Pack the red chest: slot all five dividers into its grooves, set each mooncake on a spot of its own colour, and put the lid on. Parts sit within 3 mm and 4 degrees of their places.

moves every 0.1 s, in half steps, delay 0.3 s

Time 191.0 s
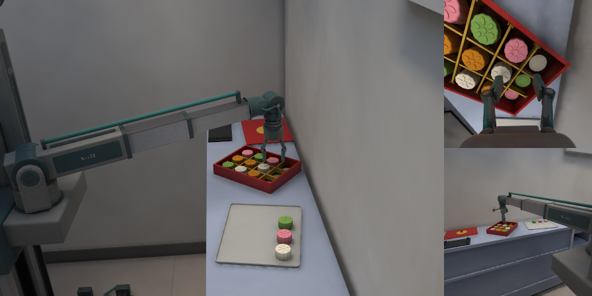C526 R538714660500600500600500493058e515659653

R495494350
R495496350500494500500
R495498350500494500500
R497498351500492500500
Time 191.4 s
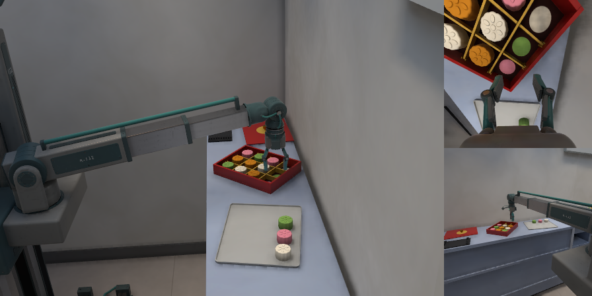C526 R538713640500600500600500497058e513658632

R497498351498492499500
R497500351498492499500
R495502350
R495504350500494500500
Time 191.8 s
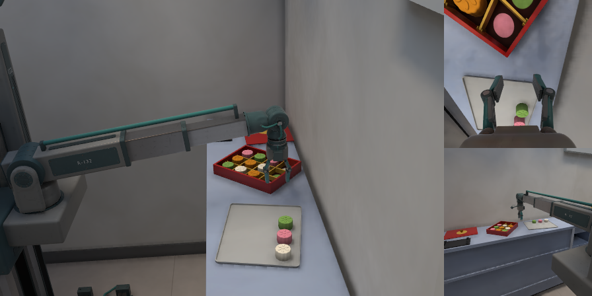C526 R537712616500600501600500501058e512658611

R495506350499494502500
R495506350499492502500
R496508357
R496510368498494499500
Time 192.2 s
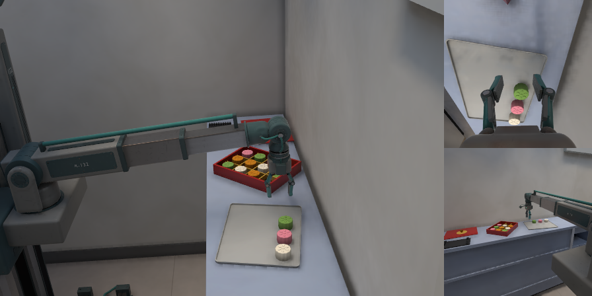C526 R537713593500600501600500504058e512658590

R497514388498494499500
R498516411
R498518442
R498518466
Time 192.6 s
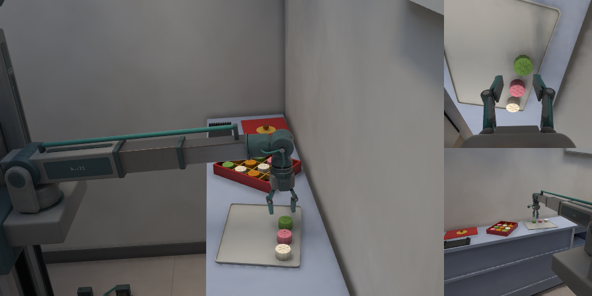C526 R536714571500600500600500508058e511659572

R500514487
R501510494
hold
hold
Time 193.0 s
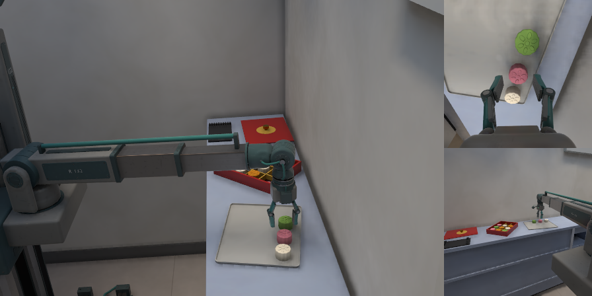C526 R536717561500600500600500509058e511662565

hold
hold
R500512500
R500524500
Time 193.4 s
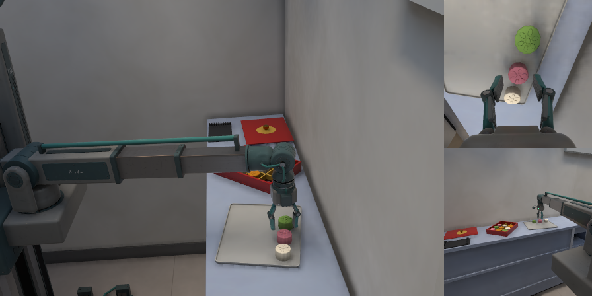C526 R536718561500600500600500509058e511662565

R500534500
R500534500
R500526500
R500518500
hold
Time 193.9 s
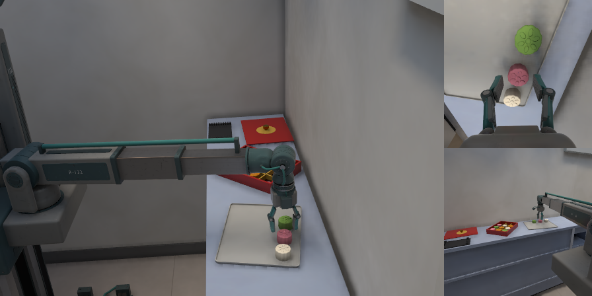C526 R536721561500600500600500509058e511666565

hold
hold
R500500500500500500483
hold
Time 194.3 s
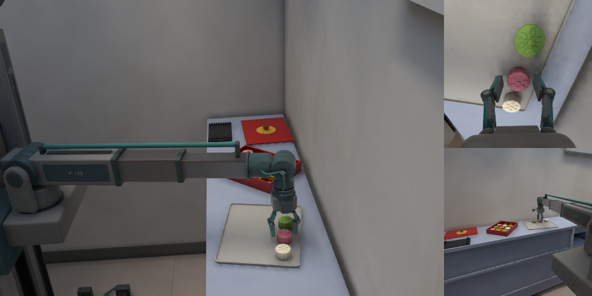C526 R536724561500600500600500509058e511668565

hold
hold
hold
hold
hold
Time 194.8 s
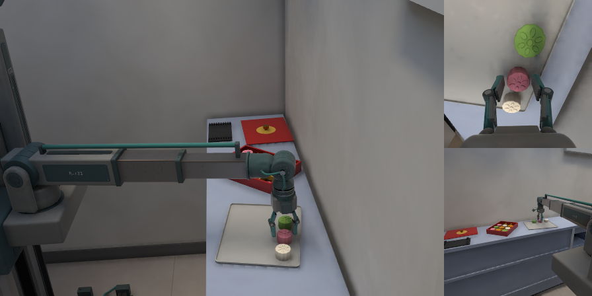C526 R536724561500600500600500509045e511668565

hold
R502488501
R501472503
R500448520
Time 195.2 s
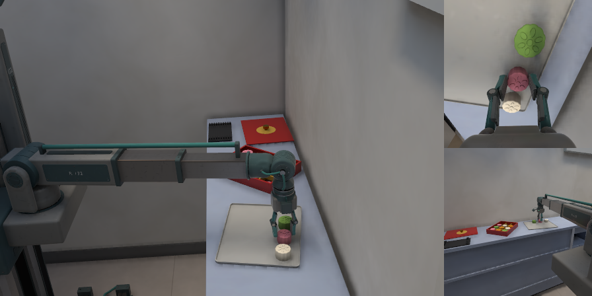C526 R536724561500600500600500509043e511668565

R497432545
R495432582
R493444609
R493458629
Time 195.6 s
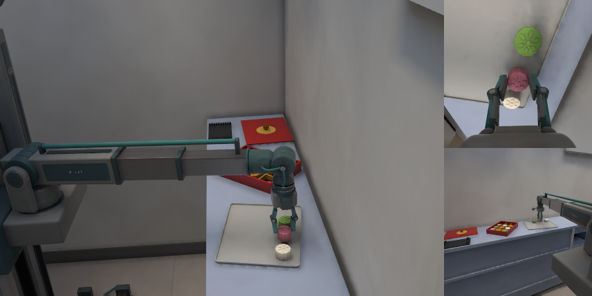C526 R536718563500600500600500509043e511663567

R491468637
R491476642
R490480643
R490486643
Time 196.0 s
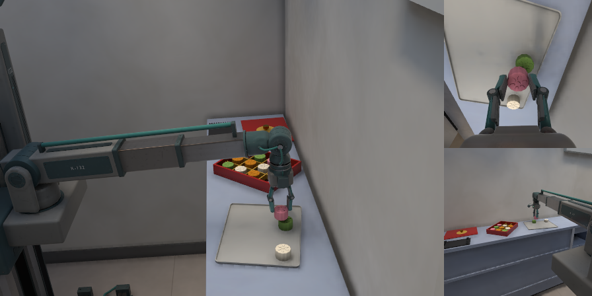C526 R535710581500600499600500509043e510656583

R490488643
R490492643
R491496646
R491500646
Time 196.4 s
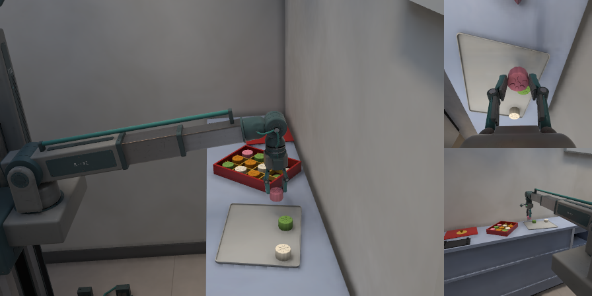C526 R533707606500600499600500509043e509653603

R490504643
R490508634
R492512622
R494518603
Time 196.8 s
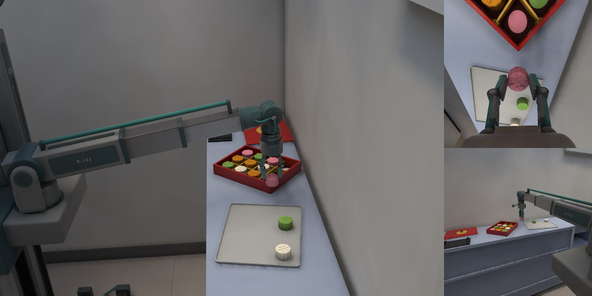C526 R532707626500600499600500509043e508653623

R495522582
R497522554
R498520528
R499514511
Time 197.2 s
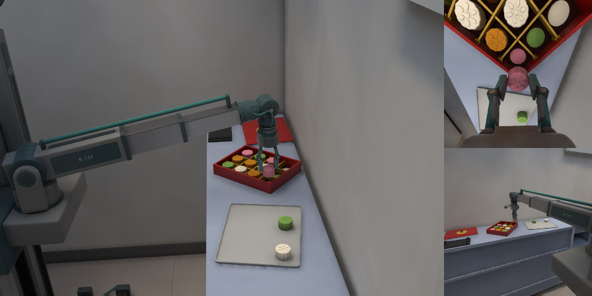C526 R531710645500600499600500509043e507655638

R499510502
hold
R500502500
hold
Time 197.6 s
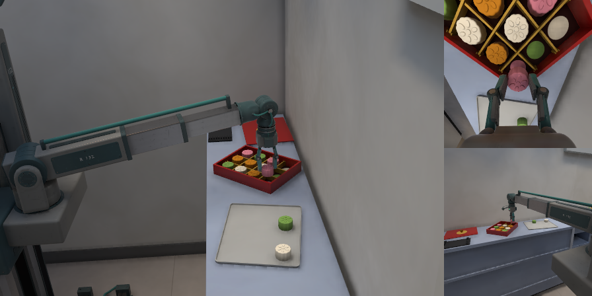C526 R531712647500600500600500509043e507658641

hold
R500512500
R500526500
R500542500
R500548500
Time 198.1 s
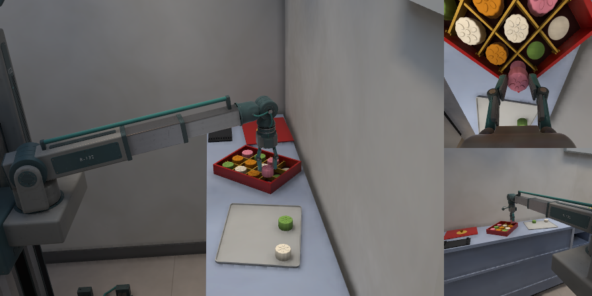C526 R531713647500600500600500509043e507658641

R500544500
R500536500
R500526500
R500516500
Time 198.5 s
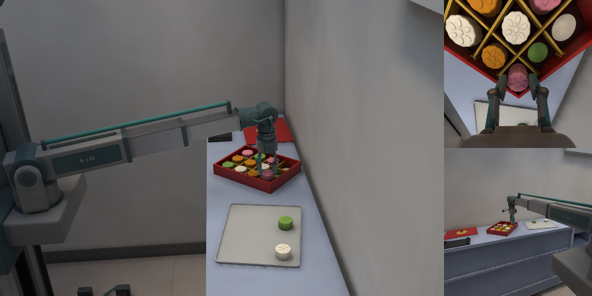C526 R531719647500600500600500509043e507664641

hold
R500504500500502500508
hold
hold
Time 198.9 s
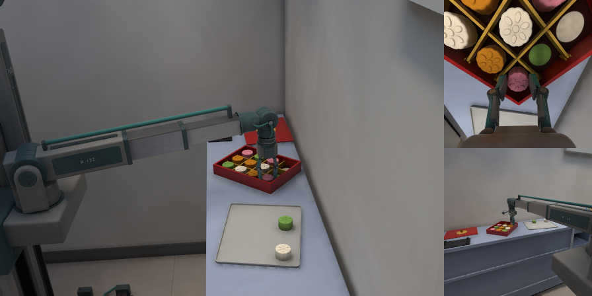C526 R531723647500600500600500509043e507667641

hold
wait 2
R500486500
R501472494500498500507
R504456469
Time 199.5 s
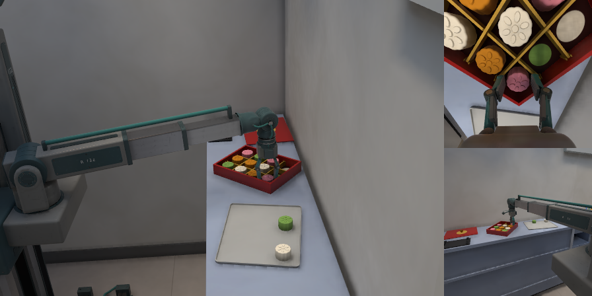C526 R531723647500600500600500509051e507667641

R507448437500494500500
R511454401500492500500
R514466376500488500500
R517476360500486500500
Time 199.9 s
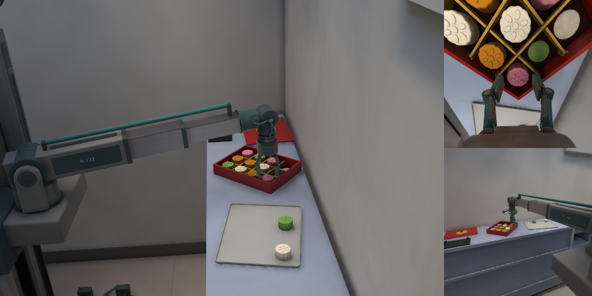C526 R531718643500600500600500510058e507662638

R517484356500484500500
R518490354500482500500
R518496354500482500500
R518500352500482500500
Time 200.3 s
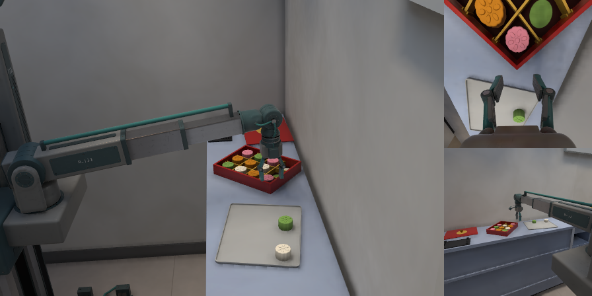C526 R534713621500600500598500518058e509658620

R518504354500484500500
R516508362500484500500
R514512372498484499500
R511516391498486499500
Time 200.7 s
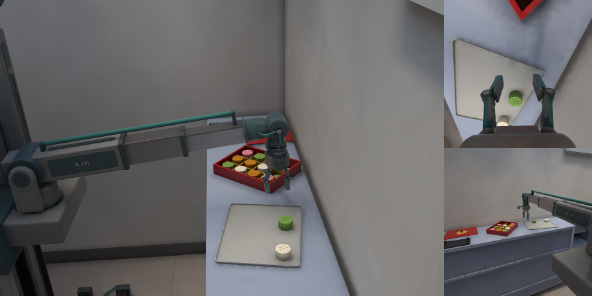C526 R536712600500600501597500526058e512658600

R509520414498488499500
R507520443
R504520469
R501514487
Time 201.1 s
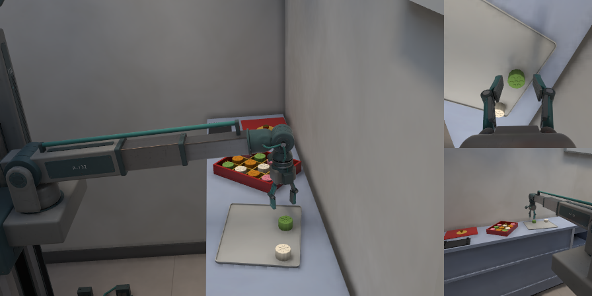C526 R538715582500600500594500534058e513660584

R500510496
hold
hold
hold
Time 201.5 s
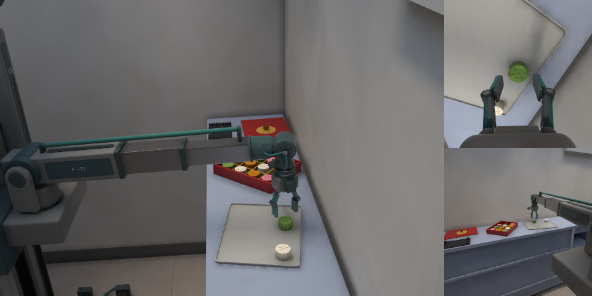C526 R539717578500600500594500535058e514662580

hold
R500512500
R502524501
R502534501
R500534500
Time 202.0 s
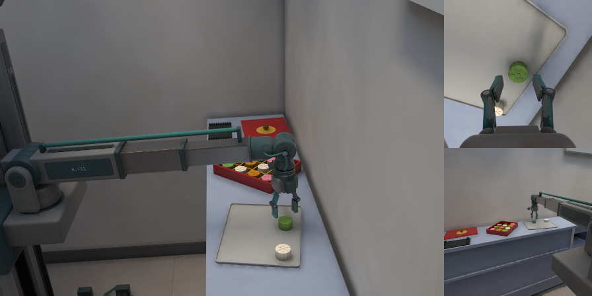C526 R539718578500600500594500535058e514662580

R500526500
R500518500
hold
hold
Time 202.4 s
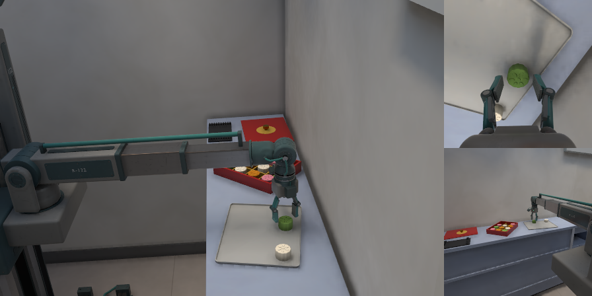C526 R539723578500600500594500535058e514667581

hold
R500500500500500500483
hold
hold
hold
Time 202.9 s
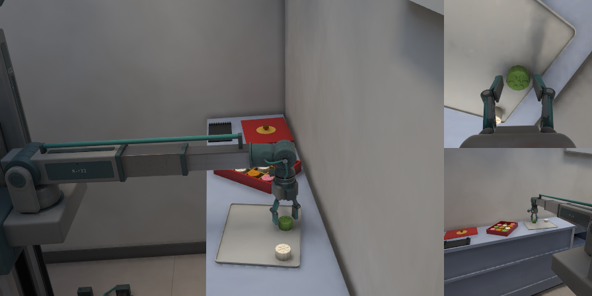C526 R539724578500600500594500535058e514668581

hold
hold
hold
hold
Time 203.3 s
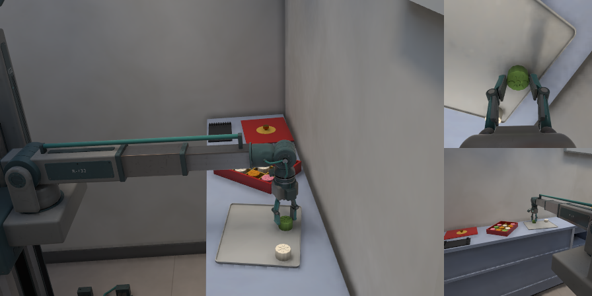C526 R539724578500600500594500535043e514668581

R500486500
R501470503
R501446522
R500430551
R501430589
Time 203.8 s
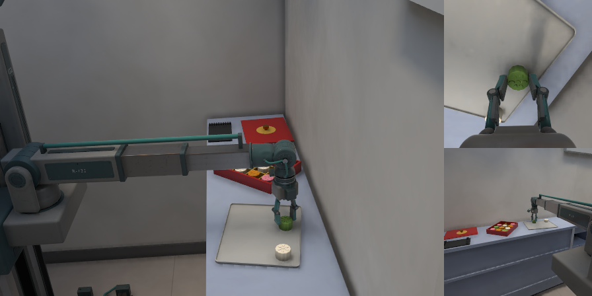C526 R539723578500600500594500535043e514667581

R502442618
R504456637
R505468646
R504478648
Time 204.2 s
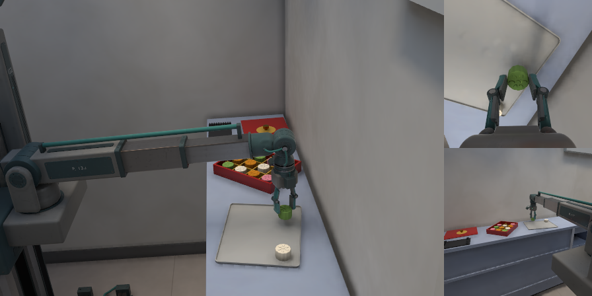C526 R539713587500600500594500535043e514658590

R503482649
R502488651502502501500
R504490652
R504496652
